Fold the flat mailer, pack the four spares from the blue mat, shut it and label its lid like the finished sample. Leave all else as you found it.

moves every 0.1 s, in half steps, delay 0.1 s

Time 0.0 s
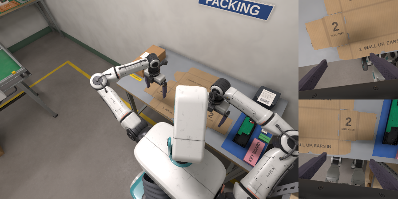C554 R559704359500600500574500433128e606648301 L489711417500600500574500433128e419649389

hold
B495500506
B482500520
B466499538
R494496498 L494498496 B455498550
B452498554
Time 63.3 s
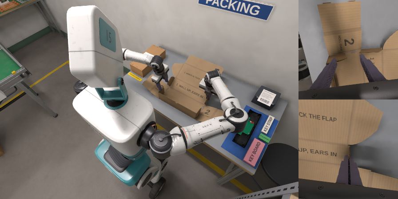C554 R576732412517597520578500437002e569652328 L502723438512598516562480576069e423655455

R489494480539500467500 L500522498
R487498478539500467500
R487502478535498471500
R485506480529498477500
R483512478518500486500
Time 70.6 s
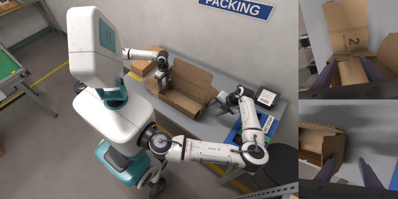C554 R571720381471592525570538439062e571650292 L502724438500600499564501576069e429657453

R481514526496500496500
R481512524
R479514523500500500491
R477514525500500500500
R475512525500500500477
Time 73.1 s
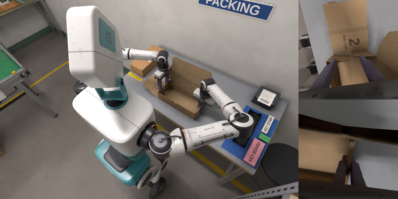C554 R560738391500600500575500434011e571649320 L502724438499600499564502577069e429657453

R502500502500500500495
R502500502500500500495
R502500502502498502500
hold
hold
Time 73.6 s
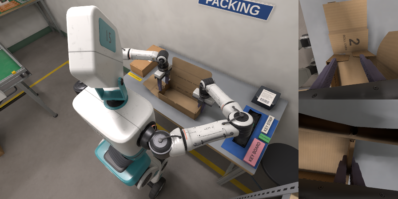C554 R560738391502600499575498434009e571649321 L502724438499600499564501577069e429657453

R502512502
R502526504
R502528504e500508500
R500524504e500504506
R500528502e500508506
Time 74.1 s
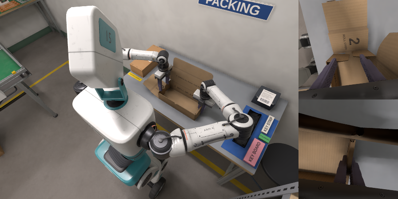C554 R560740391500600500575500434009e571650321 L502724438500600499564501577069e429657453

R500530502e500510504
R500516502
R500504502500500502525
R500500502
hold
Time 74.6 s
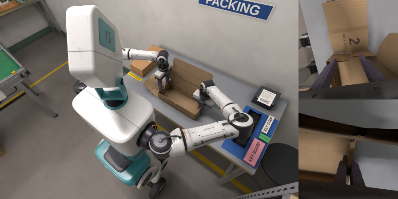C554 R560740391501600501575500434009e571649321 L502724438500600498564501577068e429657453

hold
R500498502
R496470498
R492438492
R496416494
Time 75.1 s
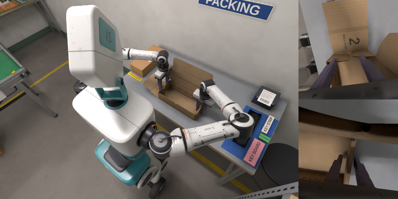C554 R560737391500600501575500434034e571648320 L502725438500600499564501577068e429657453

R502414496
R514444490
R522482483
R518512488
R508528498
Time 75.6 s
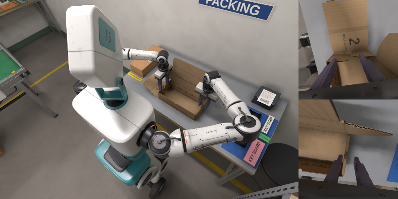C554 R561720388500600501575500434034e571642314 L502725438500600499564501577068e429657453

R502536502e500508506
R502536502e500508506
R504532500e500508506
hold
R504530500
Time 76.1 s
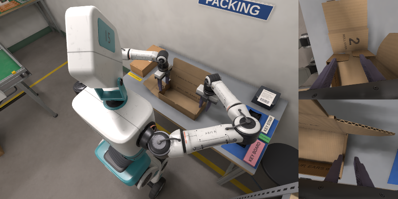C554 R562724387500600502576501435034e572643313 L502724438500600499564501577068e429657453

R504530500496500498500
hold
L496530500
R504528500 L496512500
R504524500 L494488502498504504497
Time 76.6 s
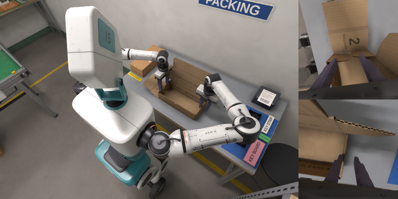C554 R562724387499600501576501435034e571643314 L502724438500600498564501577069e429657453

L484454512500516500500
L473430525500534494483
L451458543500558490500
L434498558500578486489
L426516566498588484500
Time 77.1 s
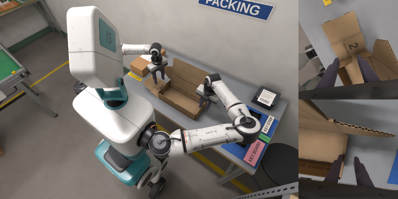C554 R562724387499600501576501435034e571643314 L493714444504600499586497551043e419652456

L424518566500590484488
L424516564500590484500
L424516564500590486488
L426520566502590486500
L432528560502584484497
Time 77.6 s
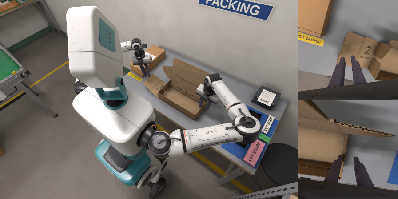C554 R562724387499600501576501435034e571643314 L471718462516598490594482470018e389656457

L459560537500562488500
L490592512500536494500e496528496
L508594494502516500500e514526500
L514574490e514522500
L510542494
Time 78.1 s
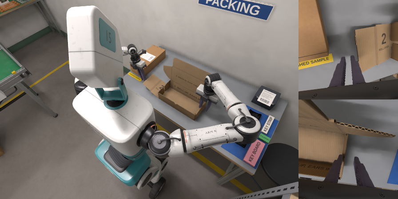C554 R562724387499600501576501435034e571643314 L465736467518597484573476436015e381662455

hold
hold
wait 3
L504504502
hold
hold
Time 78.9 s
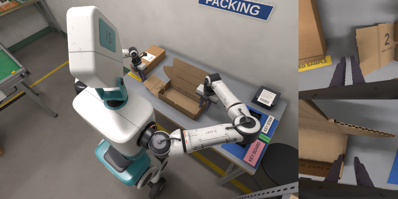C554 R562724387499600501576501435034e571643314 L465740467518597484573476436015e382664455

L502502502
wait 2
L512466494496500498511
L522430487494500494523
L529422481492500492500
L537434473490500490526
